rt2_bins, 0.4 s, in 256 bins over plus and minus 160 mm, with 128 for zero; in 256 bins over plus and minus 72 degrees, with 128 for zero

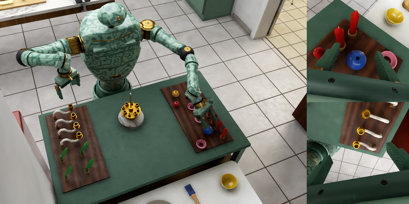R 443 -336 302, 1 -1 -100, 50 -86 1, 110. L 780 369 101, 64 33 -69, 45 -89 -1, 70. Base. Camera 1548 -370 1509, -57 27 -78, 38 92 4

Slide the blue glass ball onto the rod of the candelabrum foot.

0 128 128 128 128 128 128 0 130 128 117 129 127 129 93 128 128 128
